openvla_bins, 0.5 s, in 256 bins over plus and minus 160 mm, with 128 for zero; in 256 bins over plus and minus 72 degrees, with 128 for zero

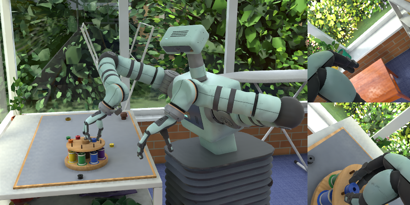R -235 141 1447, 0 97 25, -99 4 -14, 13, tips 13 25 104, 20 51 106, 6 51 105. L 6 147 1102, 0 97 25, 92 -10 39, 81, tips 13 10 103, 18 -89 104, 3 -90 105. Base. Camera 634, 0 -97 -25

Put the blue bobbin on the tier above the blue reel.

127 139 130 128 128 128 1 128 128 128 128 128 128 128 128 128 128 128 128 128 128 128 255 128 128 128 128 128 128 128 128 128 128 128 128
